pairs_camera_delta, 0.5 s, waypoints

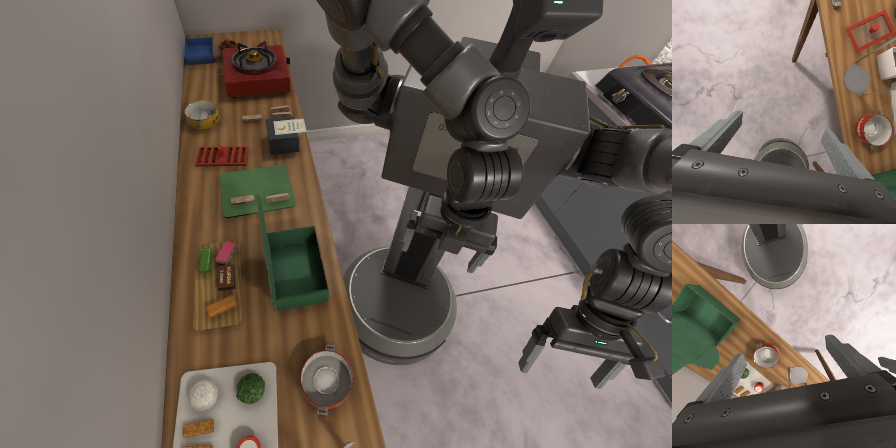R 186 55 629, -4 58 82, 94 31 -17, 110. L 383 250 591, -11 83 54, -98 -18 9, 110. Base. Camera 931, 4 -58 -82

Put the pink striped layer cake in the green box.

R: position x=+1 y=-2 z=+0 rotation rx=-0.1 ry=+0.0 rz=+0.0 | L: position x=+1 y=-2 z=+0 rotation rx=-0.1 ry=+0.0 rz=+0.0 | base forward=+50 left=+0 turn_left=-0.1
